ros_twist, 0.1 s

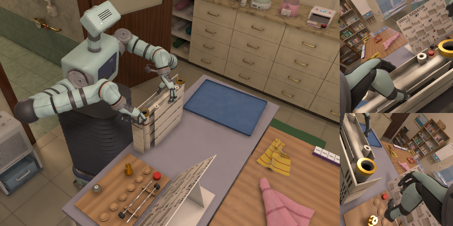R 417 -309 1108, 0 0 -100, 98 17 0, 31, tips 13 9 91, 13 70 92, 5 37 62. L 461 -70 1080, -17 -26 -95, -97 24 10, 57, tips 13 -3 105, 18 -72 106, 4 -73 105. Base. Camera 821 -1034 1968, -23 68 -69, 93 36 4

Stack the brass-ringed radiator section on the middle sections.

right_twist: {linear: {x: 0.000, y: 0.000, z: 0.000}, angular: {x: 0.00, y: 0.00, z: 0.00}}
right_gripper: {position: 0.032}
right_thumb: {thumb_x: 0.000, thumb_y: 0.000, thumb_z: 0.000}
right_index: {index_x: 0.000, index_y: 0.000, index_z: 0.000}
right_middle: {middle_x: 0.000, middle_y: 0.000, middle_z: 0.000}
left_twist: {linear: {x: 0.000, y: -0.003, z: -0.032}, angular: {x: 0.00, y: 0.00, z: 0.00}}
left_gripper: {position: 0.042}
left_thumb: {thumb_x: 0.000, thumb_y: 0.000, thumb_z: 0.000}
left_index: {index_x: 0.000, index_y: 0.000, index_z: 0.000}
left_middle: {middle_x: 0.000, middle_y: 0.000, middle_z: 0.000}
cmd_vel: {linear: {x: 0.000, y: 0.000}, angular: {z: 0.00}}
